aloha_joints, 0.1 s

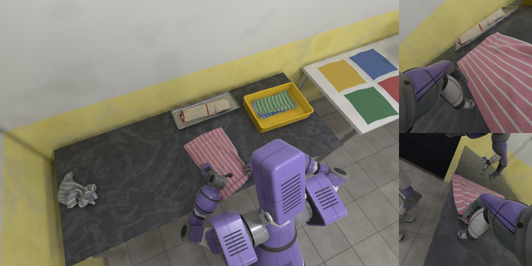R joints 30 59 -33 124 73 -58 -37, 332 -159 23, 0 0 -100, 24 97 0, 30, tips 15 24 124, 21 69 125, 3 69 125, -12 70 121. L joints 36 26 -37 132 1 -100 49, 415 111 78, 3 0 -100, -99 -12 -3, 46, tips 15 -16 125, 21 -78 126, 4 -78 125, -12 -78 122. Torso joints 462. Base. Camera 48 311 1308, 45 -18 -87, -37 -93 0
[0.623, 0.453, -0.638, 2.312, 0.013, -1.741, 0.858, 0.48, 0.015, -0.016, 0.125, 0.021, -0.078, 0.126, 0.004, -0.078, 0.125, -0.012, -0.078, 0.122, 0.527, 1.032, -0.583, 2.159, 1.272, -1.017, -0.641, 0.31, 0.015, 0.024, 0.124, 0.021, 0.069, 0.125, 0.003, 0.069, 0.125, -0.012, 0.070, 0.121, 0.462, 0.000, 0.000, 0.000]

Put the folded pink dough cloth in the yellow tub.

[0.623, 0.453, -0.637, 2.312, 0.013, -1.741, 0.858, 0.48, 0.015, -0.017, 0.125, 0.021, -0.078, 0.126, 0.004, -0.078, 0.125, -0.012, -0.078, 0.121, 0.532, 1.053, -0.559, 2.204, 1.266, -1.027, -0.568, 0.43, 0.015, 0.017, 0.124, 0.021, 0.077, 0.125, 0.004, 0.077, 0.125, -0.012, 0.078, 0.121, 0.462, 0.000, 0.000, 0.000]
